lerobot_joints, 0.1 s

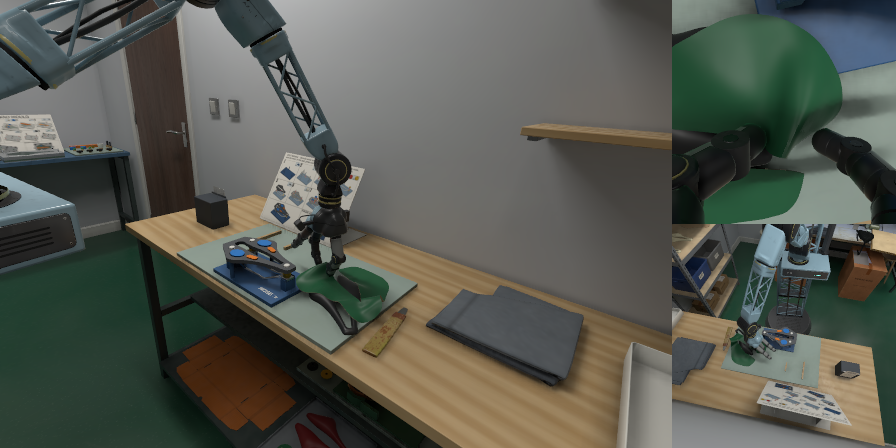R joints 13 51 -13 101 25 31 -111, 679 -247 64, 1 5 -100, 38 92 5, 37, tips 0 -27 176, 30 124 158, 0 34 178, -30 125 157. Torso joints 583. Base. Camera -36 -726 514, 79 50 -36, 55 -84 4
{"j1.pos": 13.4, "j2.pos": 51.4, "j3.pos": -12.6, "j4.pos": 101.3, "j5.pos": 25.0, "j6.pos": 30.9, "j7.pos": -110.7, "grip.pos": 24, "thumb_x.pos": 0.0, "thumb_y.pos": -26.7, "thumb_z.pos": 176.1, "index_x.pos": 30.3, "index_y.pos": 124.0, "index_z.pos": 157.7, "middle_x.pos": 0.0, "middle_y.pos": 33.5, "middle_z.pos": 178.2, "ring_x.pos": -30.3, "ring_y.pos": 124.6, "ring_z.pos": 157.1, "t1.pos": 582.7, "forward.pos": 0.0, "left.pos": 0.0, "turn_left.pos": 0.0}

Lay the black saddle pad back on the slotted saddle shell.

{"j1.pos": 13.4, "j2.pos": 51.4, "j3.pos": -12.6, "j4.pos": 101.2, "j5.pos": 25.0, "j6.pos": 30.9, "j7.pos": -110.7, "grip.pos": 30, "thumb_x.pos": 0.0, "thumb_y.pos": -26.9, "thumb_z.pos": 176.0, "index_x.pos": 30.3, "index_y.pos": 125.3, "index_z.pos": 156.5, "middle_x.pos": 0.0, "middle_y.pos": 42.7, "middle_z.pos": 178.1, "ring_x.pos": -30.3, "ring_y.pos": 123.7, "ring_z.pos": 157.6, "t1.pos": 582.7, "forward.pos": 0.0, "left.pos": 0.0, "turn_left.pos": 0.0}
